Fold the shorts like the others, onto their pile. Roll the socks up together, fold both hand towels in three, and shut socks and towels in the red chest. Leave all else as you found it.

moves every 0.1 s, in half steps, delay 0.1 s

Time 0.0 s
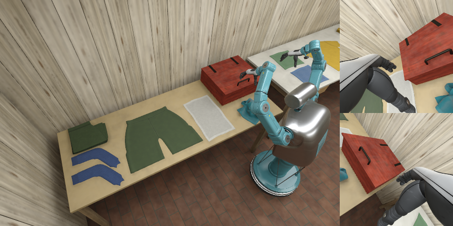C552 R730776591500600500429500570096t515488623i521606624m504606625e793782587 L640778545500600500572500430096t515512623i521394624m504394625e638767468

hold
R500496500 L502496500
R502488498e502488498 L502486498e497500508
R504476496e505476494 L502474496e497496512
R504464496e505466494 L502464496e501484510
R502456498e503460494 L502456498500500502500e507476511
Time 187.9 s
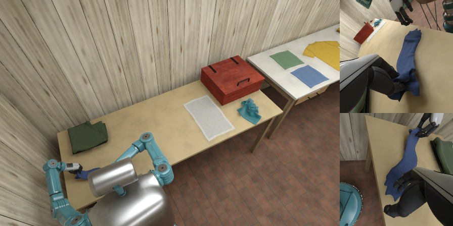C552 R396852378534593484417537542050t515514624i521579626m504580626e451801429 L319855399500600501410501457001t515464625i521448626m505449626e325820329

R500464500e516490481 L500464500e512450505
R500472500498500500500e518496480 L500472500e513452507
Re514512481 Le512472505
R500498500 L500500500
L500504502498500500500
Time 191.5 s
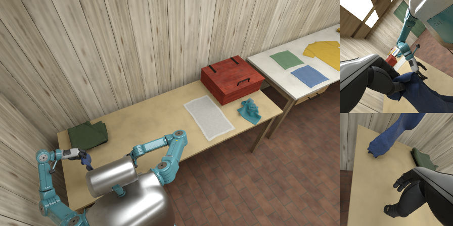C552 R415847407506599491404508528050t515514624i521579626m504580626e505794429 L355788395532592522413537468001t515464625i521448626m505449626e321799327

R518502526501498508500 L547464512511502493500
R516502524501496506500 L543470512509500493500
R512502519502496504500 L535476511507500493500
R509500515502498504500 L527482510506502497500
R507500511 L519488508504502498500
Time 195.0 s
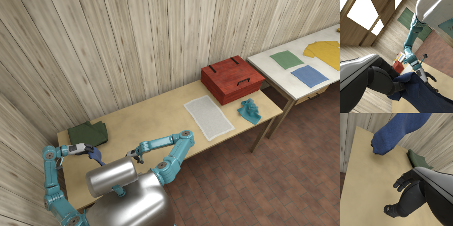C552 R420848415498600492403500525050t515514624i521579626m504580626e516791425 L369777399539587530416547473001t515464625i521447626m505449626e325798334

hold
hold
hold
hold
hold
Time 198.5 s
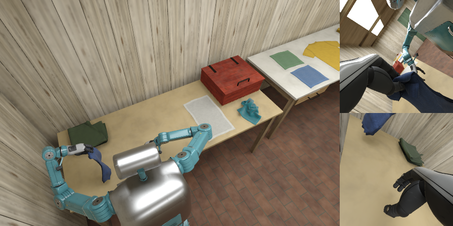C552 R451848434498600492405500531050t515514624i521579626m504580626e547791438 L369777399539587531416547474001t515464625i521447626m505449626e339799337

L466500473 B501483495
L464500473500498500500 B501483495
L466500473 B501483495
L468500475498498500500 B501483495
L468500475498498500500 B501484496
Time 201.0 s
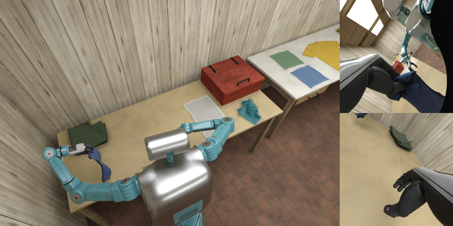C552 R490848454497600492407500538050t515514624i521579626m504580626e586791451 L369777398539587530416547473001t515464625i521447626m505449626e363791342

L494500495e499496494 B500497499
L496500496e499496494 B500498499
L496498496
B500499500
hold
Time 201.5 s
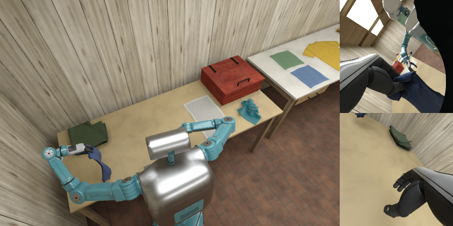C552 R491848455497600492407500538050t515514624i521579626m504580626e587791452 L368777398539587530415547474001t515464625i521447626m505449626e364790341

hold
hold
hold
hold
hold
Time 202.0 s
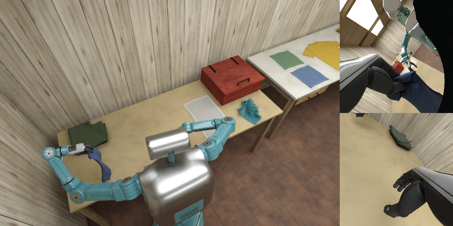C552 R491848455497600492407500538050t515514624i521579626m504580626e587791452 L368777398539587530416547474001t515464625i521447626m505449626e364790342

hold
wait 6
R500502498 L504504502
R502504496500500502500 L508508505e499500490
R505506492 L511514509500502498500e500496482
R505508490502500502500 L517518512498502496500e500496480
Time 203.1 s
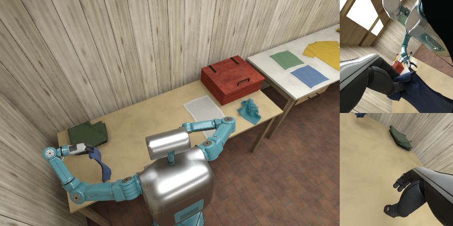C552 R491848455497600492407500538050t515514624i521579626m504580626e588791451 L369777399539587530416547474001t515464625i521447626m505449626e364790341

R505510490502500504500 L521522516498502496500e500498482
R505510490 L524526520498502496500e503510492
R505508492502500502500 L530528525498504496500e506518503
R505508490502500502500 L536530527499504494500
R505510490502500504500 L542530530499504494500
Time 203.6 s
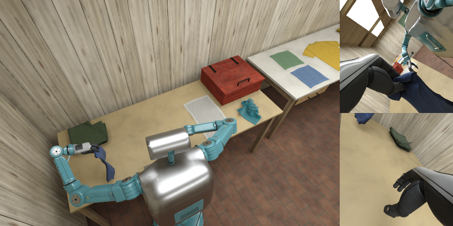C552 R492850452494600494407497538050t515514624i521579626m504580626e590792449 L376784404542586528416549475001t515464625i521447626m505449626e365791338

R505510490 L543528532498504496500
R503508492500500504500 L545526534498502496500
R503508492 L545526534498502496500
R505510490502502504500 L543528532498504496500
R505508490 L542532530498502496500
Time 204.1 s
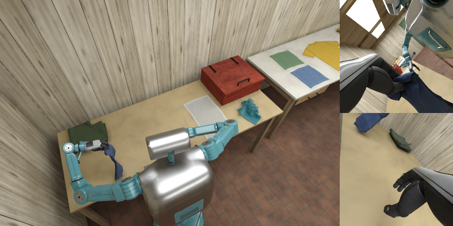C552 R493853450491599494408494538050t515514624i521579626m504580626e592793447 L388791412547585525418552477001t515464625i521447626m505449626e367798342

R505506492 L540536530498502496500
R502504496500500502500 L540538530
R502504498 L538538529500502496500
L538542527
L536542527500500496500
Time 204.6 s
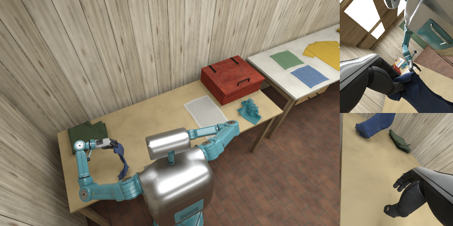C552 R494854448489599495408491539050t515514624i521579626m504580626e593793446 L399801420550584523419554478001t515464625i521447626m505449626e371805347

L536544527498500498500
L536544527498502498500
L536542527e515518513
L534544527500500496500
L532546525
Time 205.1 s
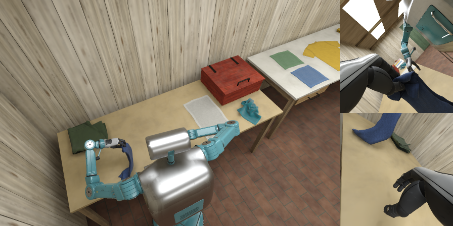C552 R494854448489599495408491539050t515514624i521579626m504580626e593793446 L409813427552583521420556478001t515464625i521447626m505449626e375812351

L534546523498502498500
L534544525498502498500
L532546525
L532548525500500498500
L532548525498500496500
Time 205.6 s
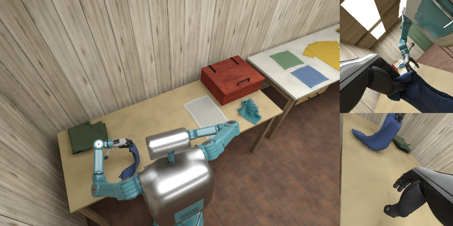C552 R494854448489599495408491539050t515514624i521579626m504580626e593793446 L418825434554582520421558478001t515464625i521447626m505449626e381818356

L532548525
L532548525500502498500
L530546525500502496500
L528548525501502494500
L528548525
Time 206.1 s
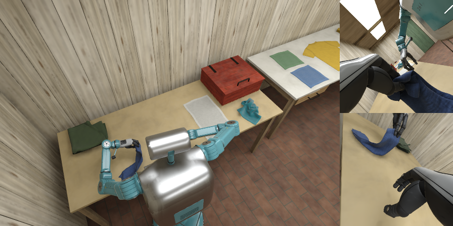C552 R494854448489599495408491539050t515514624i521579626m504580626e593793446 L427838441557580518423560479001t515464625i521447626m505449626e388823361

L530548525498500496500
L530548525499500494500
L532548525501502494500
L532546527501502494500
L534544527501500492500
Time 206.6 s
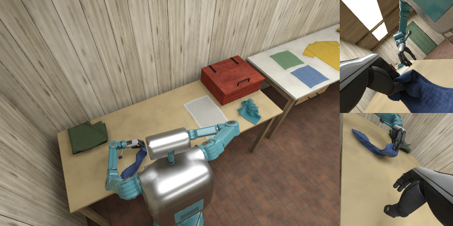C552 R494854448489599495408491539050t515514624i521579626m504580626e593793446 L434850446561577517426564479001t515464625i521447626m505449626e397827368

L534540527503500490500
L530536523505500492500
L522532518503498492500
L513528511503498490500
L505522507503500490500
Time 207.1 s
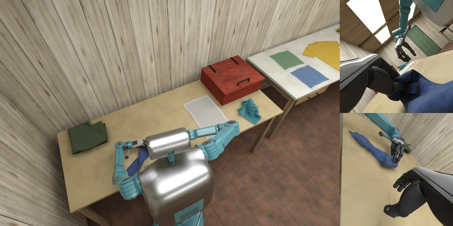C552 R494854448489599495408491539050t515514624i521579626m504580626e593793446 L443861453568571518431570481001t515463625i521447626m505448626e406827377

L502518504503500492500
L502512502503500492500
L502506500
hold
hold
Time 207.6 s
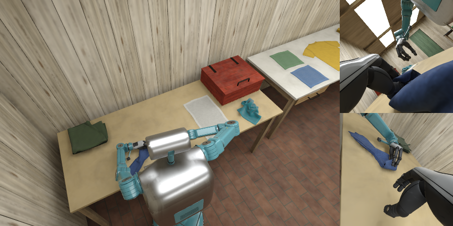C552 R494854448489599495408491539050t515514624i521579626m504580626e593793446 L445865454573565520437576483000t515463625i521447626m505448626e409826382

hold
L500502500500492500500
L502502498500484500500
L502502496500478500500
L504502496500476500500e497532442
L504502498500474500500
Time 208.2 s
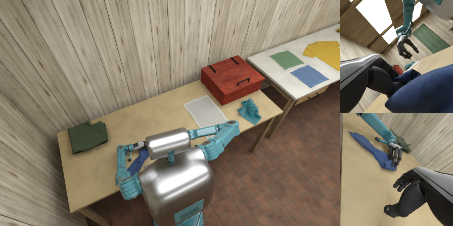C552 R494854448489599495408491539050t515514624i521579626m504580626e593793446 L445866455570566527439575476000t515463625i521447626m505448626e409830374

L506502499500474500500
L506502497500474498500
L504504496500474498500
L504502498500472500500
L506502499502474500500
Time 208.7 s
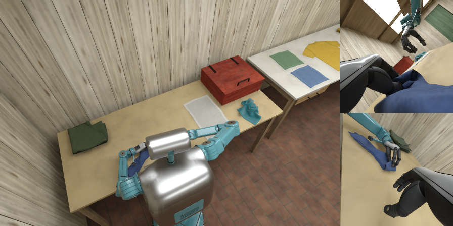C552 R494854448489599495408491539050t515514624i521579626m504580626e593793446 L446866454562566543446575462001t515463625i521447626m505448626e411837360

L504502498502478500500
L504502500500482500500
L502502500500488500500
hold
hold
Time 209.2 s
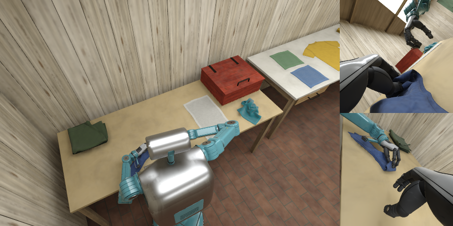C552 R494854448489599495408491539050t515514624i521579626m504580626e593793446 L446866455553566554454575453001t514463625i521448626m505448626e415841351

hold
L504498500t505463481i497525487m500513492
L506496503500502498500t503479491i499510494m499502496
L506496503t501502498i500492499m499489499
L504494504t501512500i499482501m499486499
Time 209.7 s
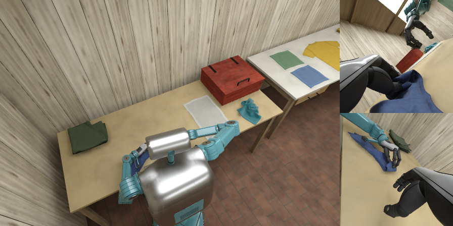C552 R494854448489599495408491539050t515514624i521579626m504580626e593793446 L447866455553565554454576453002t514462624i522446626m504445626e415841351

L502494504t501515501i499484500m500486500
L502494504t500512501i500490499m500492500
L504496502t500504500i500498499m500497500
L504496502t500502500i500501500
L504496502m500501500
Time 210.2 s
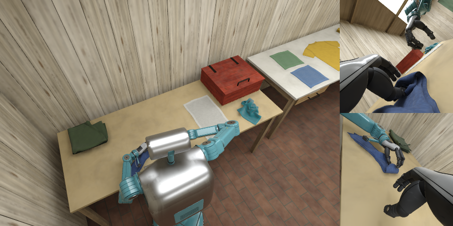C552 R494854448489599495408491539050t515514624i521579626m504580626e593793446 L448865456553565554454576453030t515475624i521430625m504430625e415841352

L502494502
L491496491t499500500
L476498478t500499500
L467498465
L465496463500500502500
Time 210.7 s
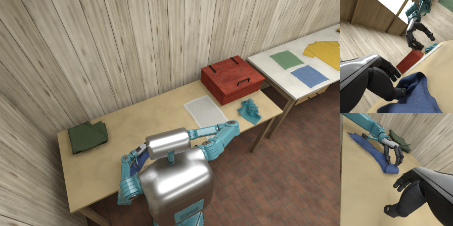C552 R494854448489599495408491539050t515514624i521579626m504580626e593793446 L445864453553565554454576453029t515476624i521431625m504431625e414841350

L472488473493500507500e464490471
L485480485487500511500e455484482
L494470495482500517500e448478493
L500464498480500518500e446472503
L502466500480500518500
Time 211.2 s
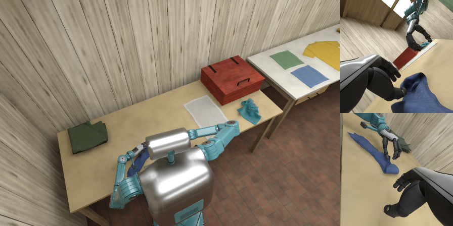C552 R494854448489599495408491539050t515514624i521579626m504580626e593793446 L440859448546576547447565446029t515475624i521431625m504431625e404838344

L502474502480500518500
L504482504480500520500
L504486504480500520500
L506488505478500518500
L507488507478500518500
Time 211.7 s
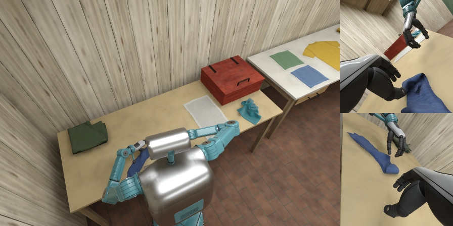C552 R494854448489599495408491539050t515514624i521579626m504580626e593793446 L440854448530590531437544436029t515475624i521431625m504431625e394831349

L507490509480500520500
L507492509480500520500
L509492509480500518500
L513494511480500518500
L511496511480500518500
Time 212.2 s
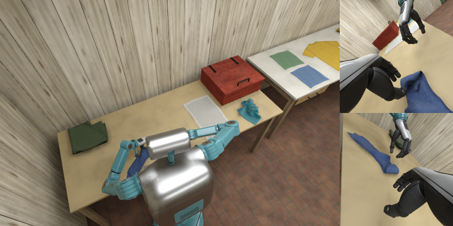C552 R494854448489599495408491539050t515514624i521579626m504580626e593793446 L441852449513598514431519430029t515475624i521431625m504431625e393827361

L511496511482500518500
L509498511485500515500
L507498509489500509500
hold
hold
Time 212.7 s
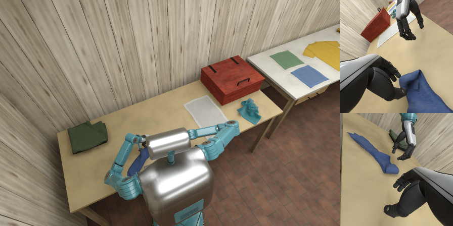C552 R494854448489599495408491539050t515514624i521579626m504580626e593793446 L443851451500600500430500429029t515475624i521431625m504431625e395823373

L500500500500500500500
hold
L502500500t500497500i500503500m500502500
L504500500498502504500t500496499i500503499m500501500
L508500503493504507500t501484496i500510497m500505498
L513502507491506513500t500499500i500501500m500501500
L517502510488508517500t501490498i500506499m500503499
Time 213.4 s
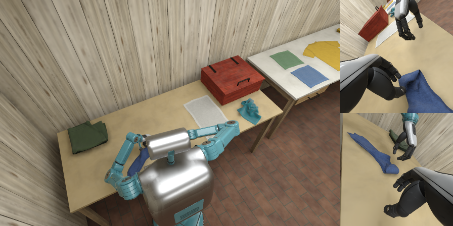C552 R494854448489599495408491539050t515514624i521579626m504580626e593793446 L444851452498600498429497430019t516469623i521436624m504433625e396822376

L519502510486510519500t499506502i500497502m500500501
L519504512484510519500t500496499i500503500m500502500
L519506512484510521500t499506502i500497501m500500501
L519506510484510521500
L519506510484508521500
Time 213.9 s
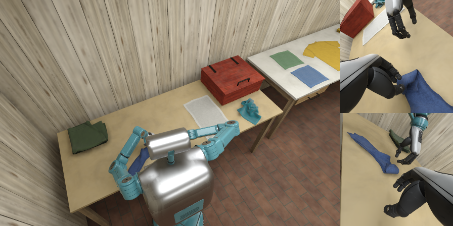C552 R494854448489599495408491539050t515514624i521579626m504580626e593793446 L448852454480597486426475438014t515466623i521438625m504436625e403816388

L517506510484508521500
L517508510484510521500t500501500
L517512508484510519500
L517512508486510519500e539470536
L517512508486510521500e539462538
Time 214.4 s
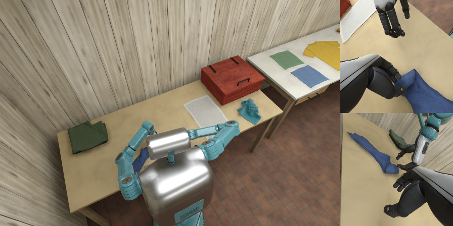C552 R494854448489599495408491539050t515514624i521579626m504580626e593793446 L452854456460588475428453450020t515471625i521436625m504435625e414810400

L515514507484510521500e545458538
L515516507484510519500e551462533
L517520508486510521500e560466527
L517528508488510521500e570472522
L513534507490510521500e577482513
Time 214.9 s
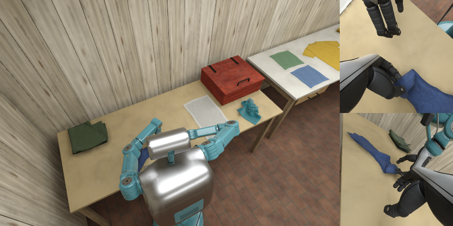C552 R494854448489599495408491539050t515514624i521579626m504580626e593793446 L456858457441574468435433465020t515471625i521436625m504435625e427800409

L508536505492508517500
L500534500495504512500
L494528497
L494516497
hold
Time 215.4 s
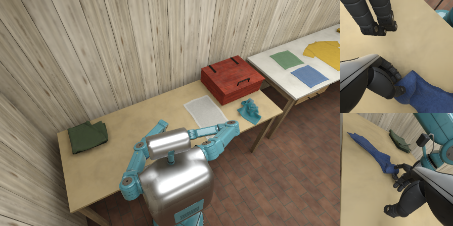C552 R494854448489599495408491539050t515514624i521579626m504580626e593793446 L457866458430564467443423473020t515471625i521436625m504435625e443798410

L498504498
Lm500498501
Lm500497501
Lt500496500i500503500m500501501
L494504497t500494500i500505500m500503501
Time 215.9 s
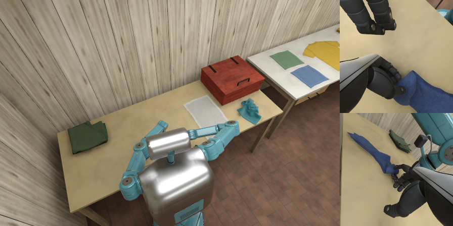C552 R494854448489599495408491539050t515514624i521579626m504580626e593793446 L457867458431564467442423472019t515471625i521436625m504438625e442798410

L490504497498500498500t500494500i500505500m500504501
L488502495t500494500i500505500m500505500
L490502495t500495500i500505500m500505500
L492504495t500494500i500506500m500506500
L496504498t500494500i500506500m500506500
